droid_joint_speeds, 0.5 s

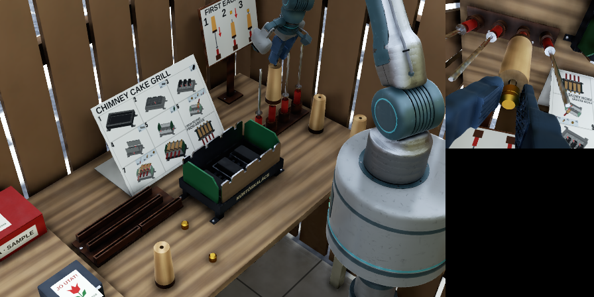R joints 43 32 110 16 22 -32, 472 -377 302, 28 -12 -95, 42 91 1, 20. Torso joints 318. Base. Camera -3 1202 1325, 29 -70 -65, -92 -38 0

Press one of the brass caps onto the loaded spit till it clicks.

[0.00, 0.03, 0.00, 0.03, -0.04, -0.03, 1.00, 0.000, 0.000, 0.000, 0.000]
